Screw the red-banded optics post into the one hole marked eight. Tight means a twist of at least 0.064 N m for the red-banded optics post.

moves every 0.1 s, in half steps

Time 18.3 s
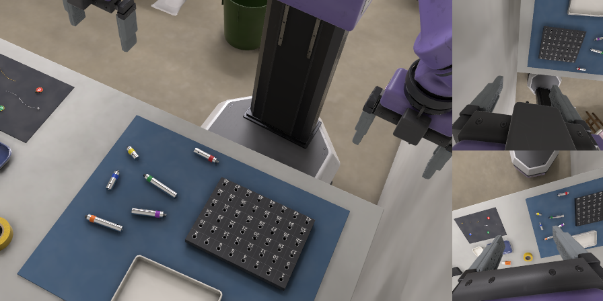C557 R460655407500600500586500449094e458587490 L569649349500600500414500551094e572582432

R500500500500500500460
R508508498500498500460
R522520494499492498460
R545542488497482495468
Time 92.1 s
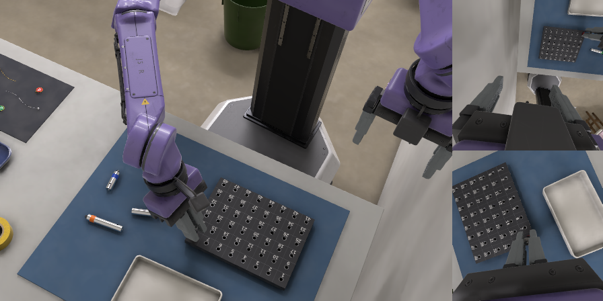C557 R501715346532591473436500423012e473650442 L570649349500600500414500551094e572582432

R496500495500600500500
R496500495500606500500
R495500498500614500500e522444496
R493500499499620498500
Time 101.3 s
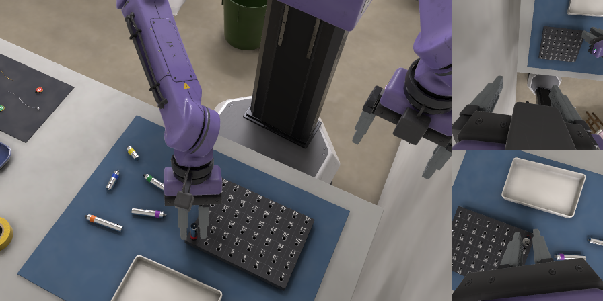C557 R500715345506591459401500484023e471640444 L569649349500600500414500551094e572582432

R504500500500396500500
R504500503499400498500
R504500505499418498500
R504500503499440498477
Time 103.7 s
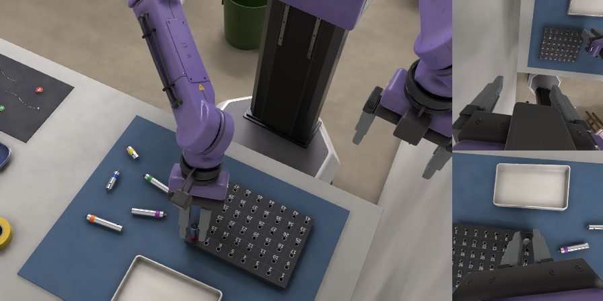C557 R500715345496591459400499507023e476637442 L569649349500600500414500551094e572581432

R504500500499400498500
R504498500499398498500
R505500502499396498500
R504500503499400498500
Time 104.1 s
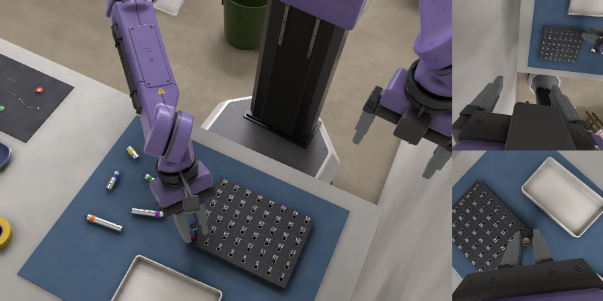C557 R500715345523591466417500445023e469644444 L569649349500600500414500551094e572581432

R504500503499418498500
R504500503499442498477
R503500501500468500500
hold
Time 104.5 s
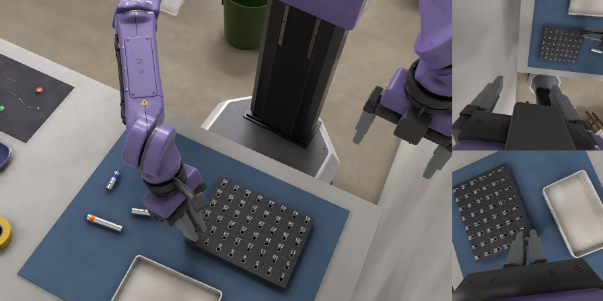C557 R501715346534591476440501420012e475650442 L570649349500600500414500551094e572581432

R499500498498498501500
hold
hold
hold
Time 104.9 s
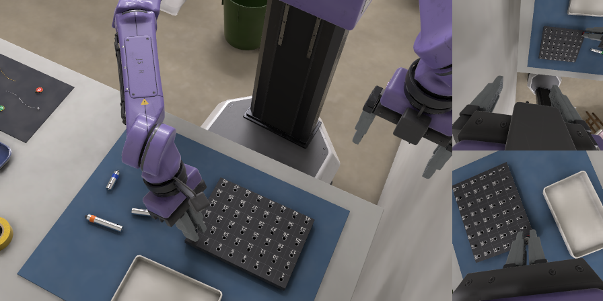C557 R501715346534591475440500420012e475650442 L569649349500600500414500551094e572581432

R498500496500528500500
R497500495500558500500
R496500495500586500500
R494500496500598500500e480444509
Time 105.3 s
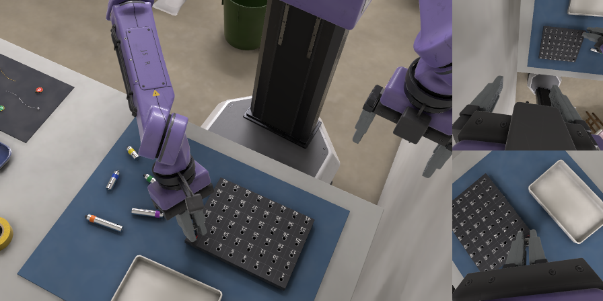C557 R501715345522591464415500448012e470646444 L569649349500600500414500551094e572581432

R494500496500602500500
R495500498500604500500
R493500499500604500500
R494500501500602500500
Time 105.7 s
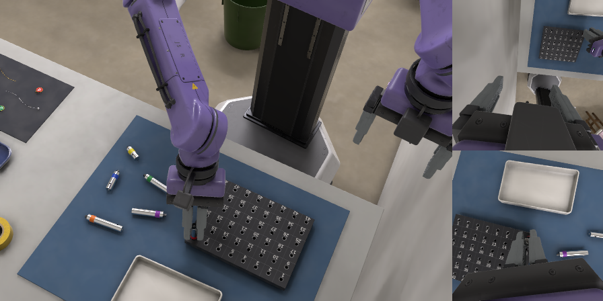C557 R500715345495591458401500511012e474637443 L570649349500600500414500551094e572582432

R495500503500584500500
R496500502500556500511
R500500500500504500500
R502500499499456498500
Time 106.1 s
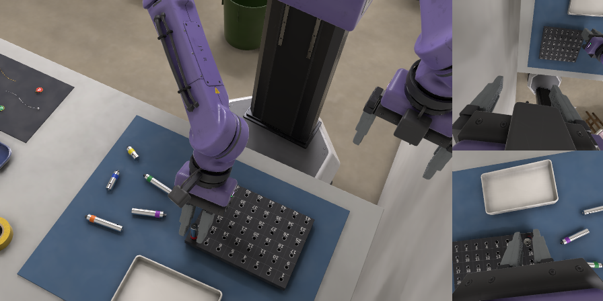C557 R499715345485591461407499535023e482637441 L570650349500600500414500551094e572582432

R503500501499422498500
R503500501499406498500
R504500500500398500500
R506500499500394500500
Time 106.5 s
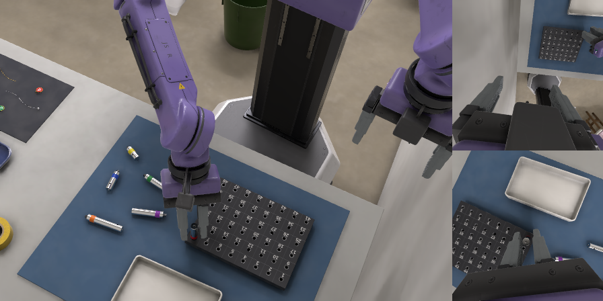C557 R500715345509591459403499476023e471639444 L569649349500600500414500551094e572582432

R505500502500394500500
R504500503499400498500
R504500503499418498500
R504500503499440498477
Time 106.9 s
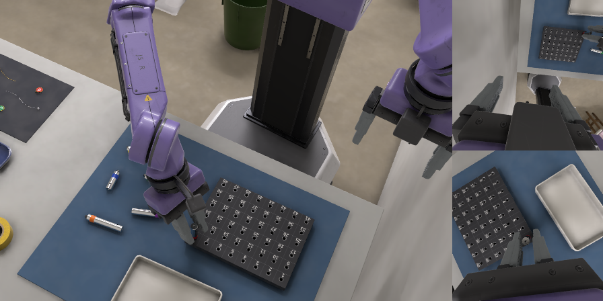C557 R500715345531591472433500426023e471648443 L569649349500600500414500551094e572582432

R503498501500468500500
R500500500498486501500
hold
hold
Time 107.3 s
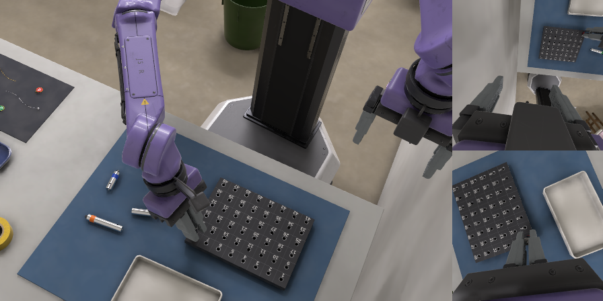C557 R501715346534591475441500420012e475650442 L569649349500600500414500551094e572582432

hold
hold
R498500496500528500500
R496500497500558500500
R496500495500586500500e459452513 Le502500499
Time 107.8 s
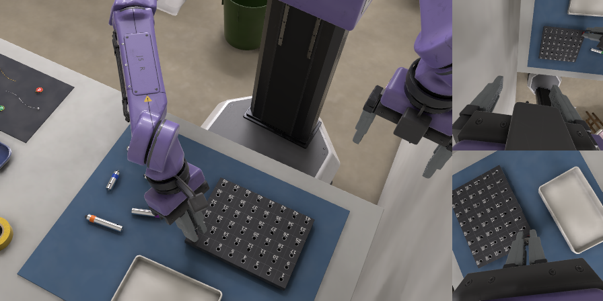C557 R501715346529591470429500430012e471648443 L569649349500600500414500551094e572582432

R494500496500598500500
R494500496500602500500
R495500498500604500500
R493500499499604498500
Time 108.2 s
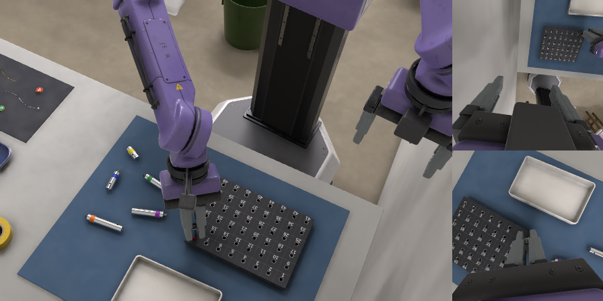C557 R500715345505591458401499486012e472639443 L570649349500600500414500551094e573582432

R494500501499602498500
R494500501500584500500
R496500502500554500511
R500500500500504500500
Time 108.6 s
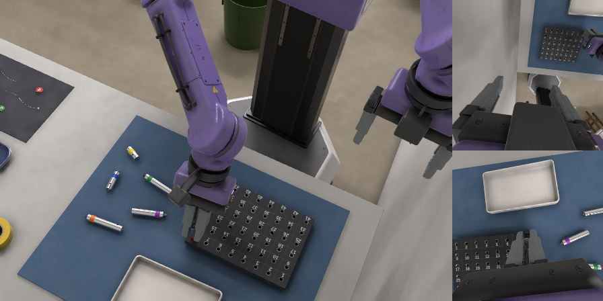C557 R499715345483591461408500539020e482636441 L570649349500600500414500551094e572582432

R502500499500458500500
R502500499500422500500
R504498500499404498500
R507498501499398498500
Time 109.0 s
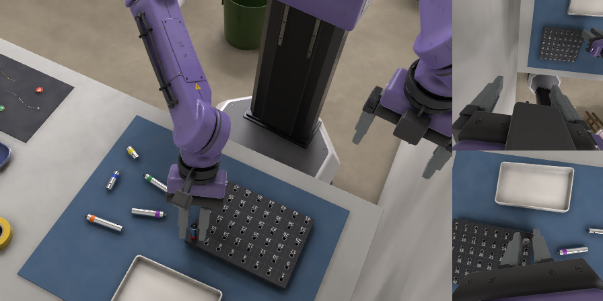C557 R499715345499591458400499501023e473637443 L569649349500600500414500551094e572582432

R505500502499396498500
R505500502500396500500
R503500501499400498500
R505500502499418498500
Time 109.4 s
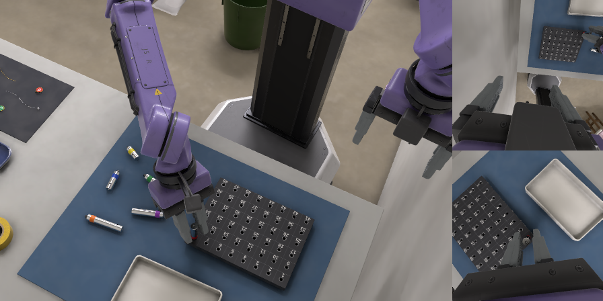C557 R500715345525591467421500439023e470646444 L569649349500600500414500551094e573582432

R504500503499440498477
R503500501500466500500
hold
hold
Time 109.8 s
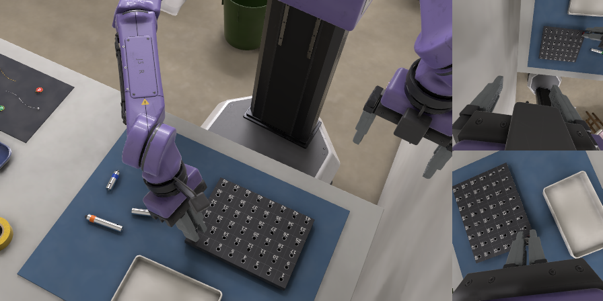C557 R501715346534591475440500420012e476651442 L570649349500600500414500551094e572582432

hold
hold
hold
R496500497500530500500
R496500497500560500500
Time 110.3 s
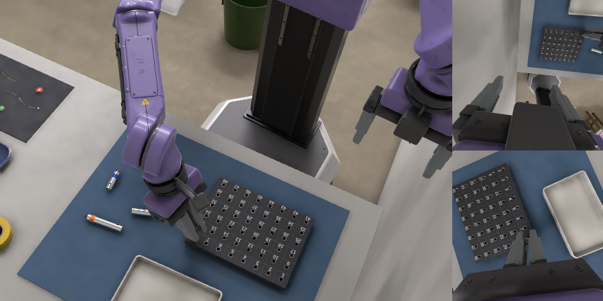C557 R501715346533591474437500422012e474650442 L570649349500600500414500551094e572582432

R494500496500586500500e459448515
R494500496500598500500
R494500496500606500500
R495500498500608500500
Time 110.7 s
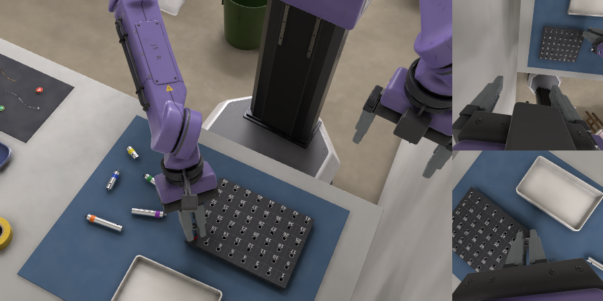C557 R500715345512591460404500472012e470640444 L570649349500600500414500551094e572581432

R493500499500608500500
R494500501500604500500
R495500503500584500500
R496500502500556500511
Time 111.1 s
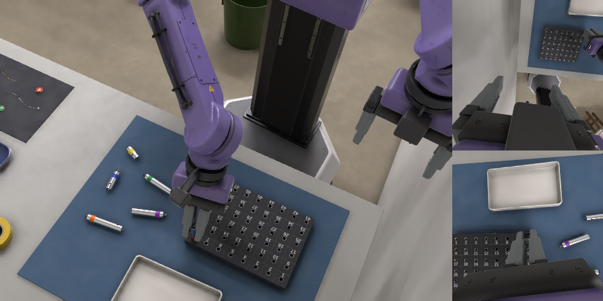C557 R499715345485591461406499535012e481636441 L570649349500600500414500551094e572581432

R500500500500504500500
R502500499499456498500
R504500500499420498500
R503500501499402498500
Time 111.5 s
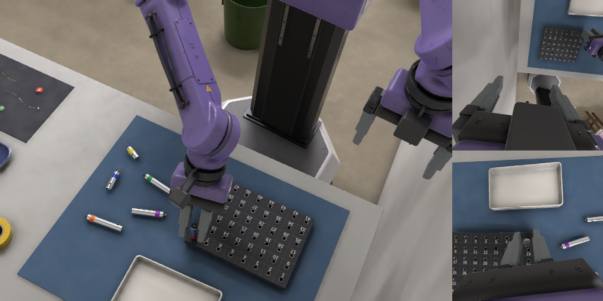C557 R499715345492591459402500520023e477636442 L569649349500600500414500551094e572581432

R504500500500394500500
R504500500500392500500
R505500502499392498500
R505500502499398498500
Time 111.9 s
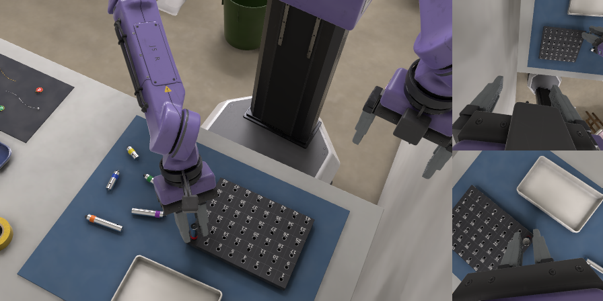C557 R500715345519591463412500453023e469643444 L569649349500600500414500551094e572581432

R504500503499416498500
R504500503499440498477
R503500501499466498500
hold
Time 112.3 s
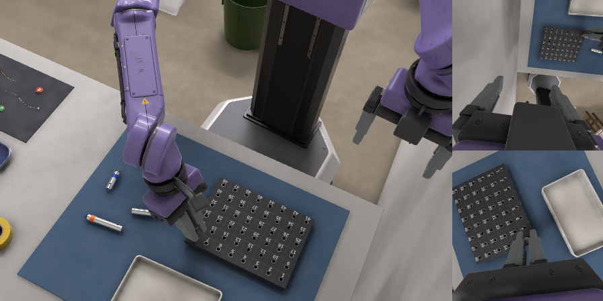C557 R501715346534591475439501421012e475650442 L570649349500600500414500551094e572581432

hold
R499500498498500501500
hold
hold
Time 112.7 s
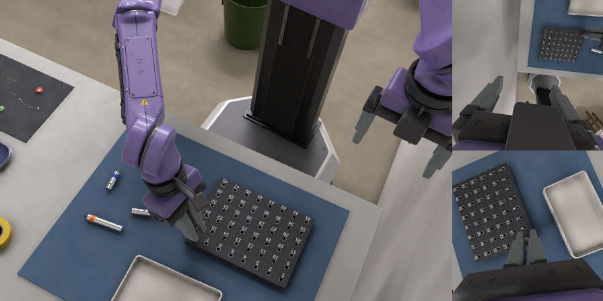C557 R501715346534591475440500420012e475650442 L569649349500600500414500551094e572581432

hold
R498500496500530500500
R496500495500562500500
R496500495500590500500
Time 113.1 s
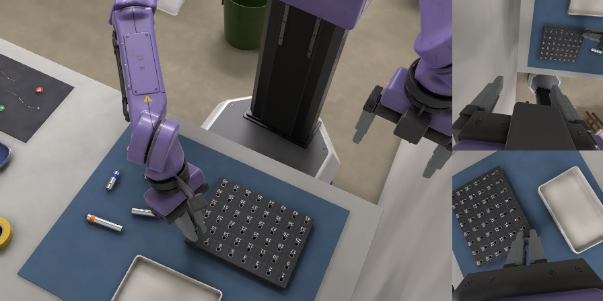C557 R501715346529591470428500431012e471648443 L569649349500600500414500551094e572581432

R494500496500604500500e486442504
R494500496500610500500
R493500499500612500500
R493500499500612500500
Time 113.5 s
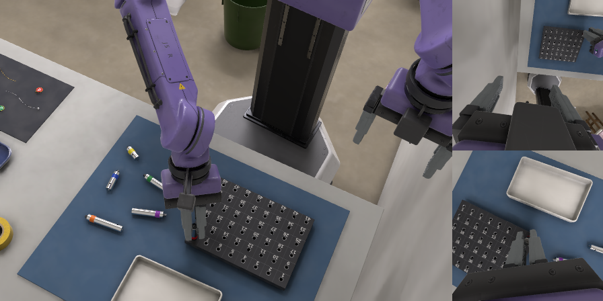C557 R500715345503591458400500492012e472638443 L570649349500600500414500551094e573582432

R494500501500608500500
R495500503500588500500
R496500502500558500511
R500500500499504498500
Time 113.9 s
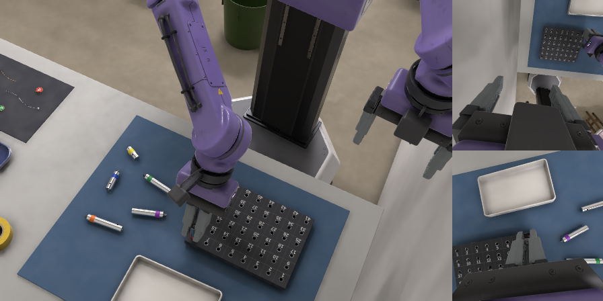C557 R499715345480591463412499547012e484637440 L570649349500600500414500551094e572582432

R502500499499454498500
R502498499500416500500e436492515
R504498500500398500500
R506500499499392498500
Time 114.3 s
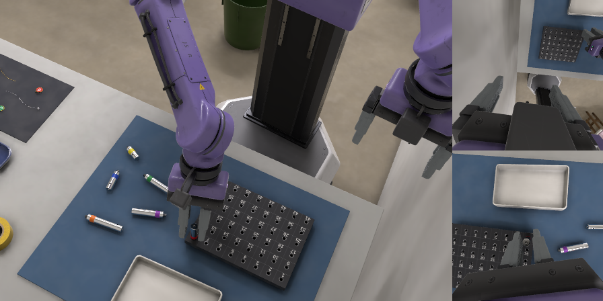C557 R499715345496591458400499507023e475636442 L569649349500600500414500551094e572581432

R507500501499390498500
R505500502499390498500
R504500503499394498500
R504500503499414498500
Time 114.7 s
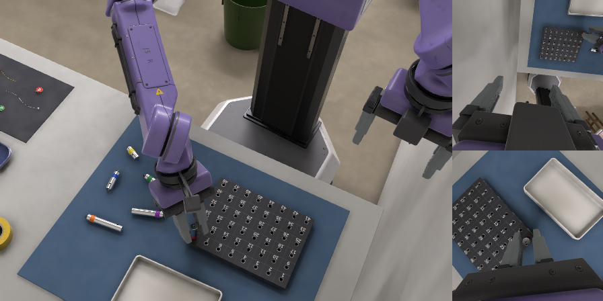C557 R500715345524591466419500441023e470645444 L569649349500600500414500551094e573581432

R505500502499436498477
R504500503499464498500
R500500500498484501500
hold
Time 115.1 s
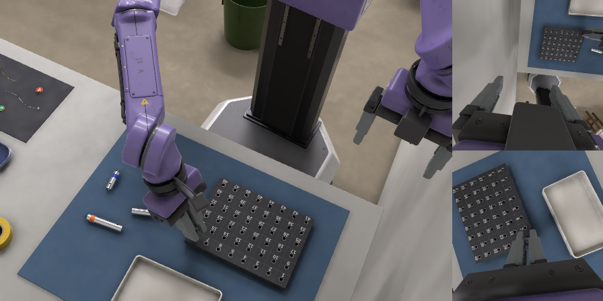C557 R501715346534591475440500420012e475650442 L570649349500600500414500551094e572582432

hold
hold
hold
R496500497500530500500
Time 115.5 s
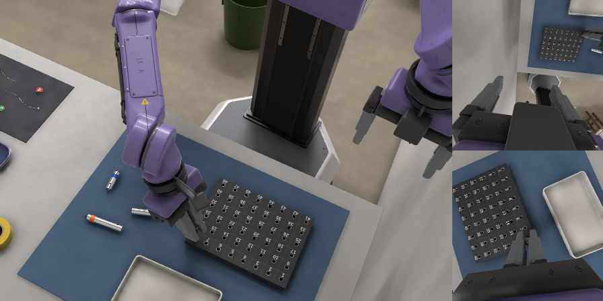C557 R501715346534591474439500421012e475650442 L570649349500600500414500551094e572582432

R496500497500560500500
R496500495500588500500
R494500496500600500500
R494500496500606500500e519440498
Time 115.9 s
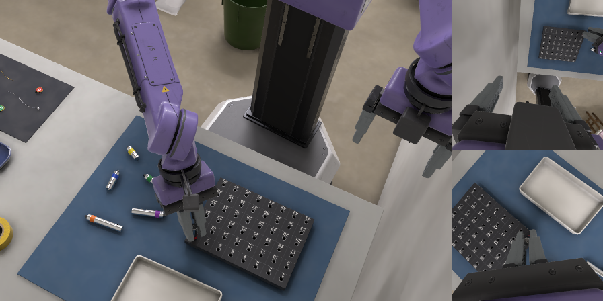C557 R500715345514591461406499465012e469643444 L569649349500600500414500551094e572582432

R495500498500610500500
R493500499502612499500
R494500501500610500500
R494500501500590500500
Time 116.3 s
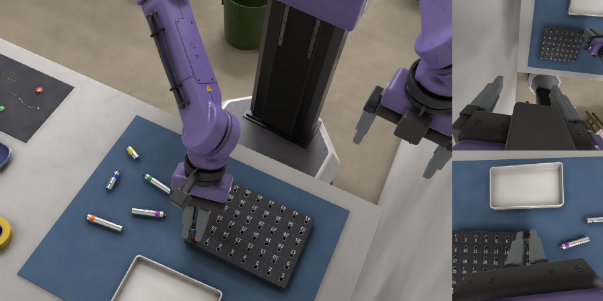C557 R499715345486591461406499533012e480636441 L570649349500600500414500551094e573582432

R496500502499562498511
R498500501499510498500
R503502501500460500500
R504500500500420500500
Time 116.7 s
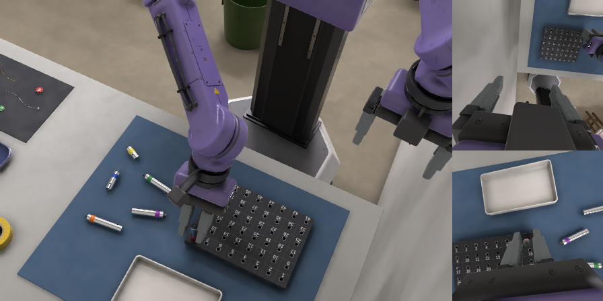C557 R499715345486591461406499533023e483636441 L569649349500600500414500551094e573582432

R506500499500400500500
R504500500499392498500
R504500500499388498500
R504498500499390498500
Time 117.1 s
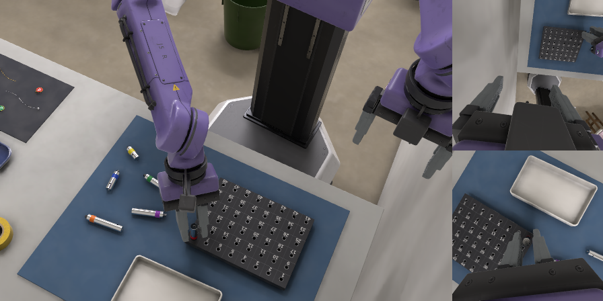C557 R500715345514591461406499465023e470640444 L569649349500600500414500551094e573582432

R505498502499392498500
R504500503499412498500
R504502503499434498477
R504500503499462498500
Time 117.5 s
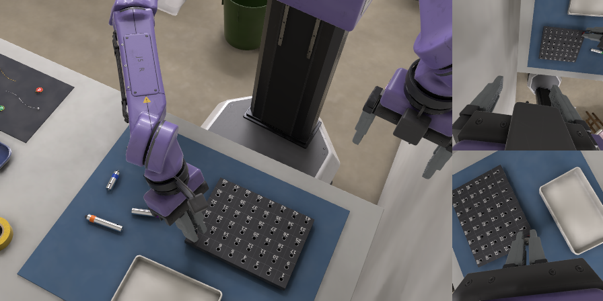C557 R501715346533591474437500423012e473649442 L570649349500600500414500551094e573582432

hold
hold
hold
hold
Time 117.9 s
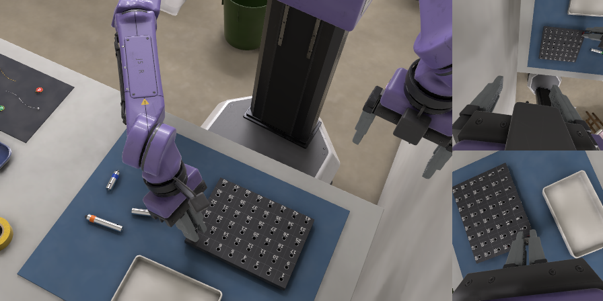C557 R501715346534591475440500420012e475650442 L569649349500600500414500551094e573582432

R499500498500498500500
hold
hold
hold
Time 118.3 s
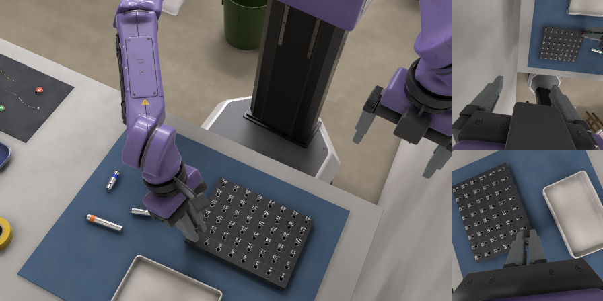C557 R501715346534591475440500420012e476650442 L569649349500600500414500551094e573582432

R496500497500530500504
R496500497500562500500
R496500495498588501500e457446516
R494500496500600500500
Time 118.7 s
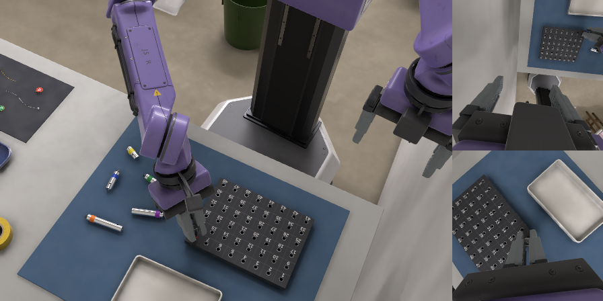C557 R500715345521591464414500450013e470645444 L569649349500600500414500551094e573582432

R494500496500606500500
R495500498500610500500
R493500499500610500500
R494500501500608500500
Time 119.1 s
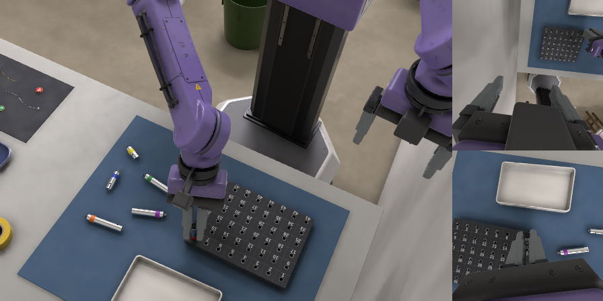C557 R499715345492591459401500517013e476636442 L570649349500600500414500551094e573582432

R495500503500590500500
R496500502498564501511
R498500501499510498500
R502500499499458498500
